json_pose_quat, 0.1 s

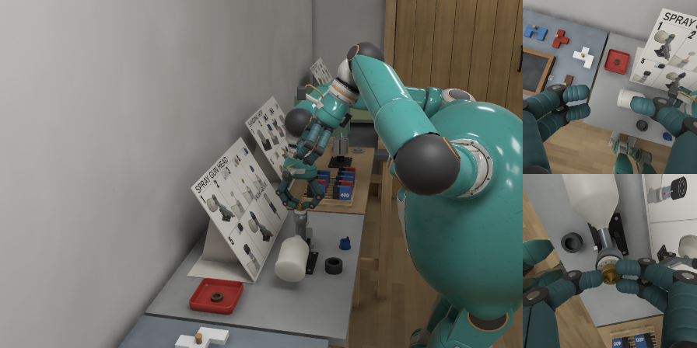R 394 140 170, 1 0 -100, 99 -12 1, 12, tips 0 -16 129, 12 14 130, -12 14 130. L 335 335 388, 54 17 -82, 32 -95 1, 42, tips 0 31 129, 12 -29 130, -12 -29 130. Base. Camera 51 1270 739, 34 -86 -37, -94 -35 -5
{"right": {"position": [0.394, 0.140, 0.170], "rotation": [0.004, 0.749, 0.663, 0.003], "gripper": 0.012, "thumb": [0.000, -0.016, 0.129], "index": [0.012, 0.014, 0.130], "middle": [-0.012, 0.014, 0.130]}, "left": {"position": [0.335, 0.335, 0.388], "rotation": [0.043, -0.942, -0.155, -0.295], "gripper": 0.042, "thumb": [0.000, 0.031, 0.129], "index": [0.012, -0.029, 0.130], "middle": [-0.012, -0.029, 0.130]}, "base": [0.000, 0.000, 0.000]}

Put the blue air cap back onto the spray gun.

{"right": {"rotation": [0.004, 0.773, 0.634, 0.003], "gripper": 0.000, "thumb": [0.000, 0.000, 0.119], "index": [0.012, 0.001, 0.122], "middle": [-0.012, 0.001, 0.122]}, "left": {"thumb": [0.000, 0.031, 0.130], "index": [0.012, -0.028, 0.130], "middle": [-0.012, -0.028, 0.130]}}
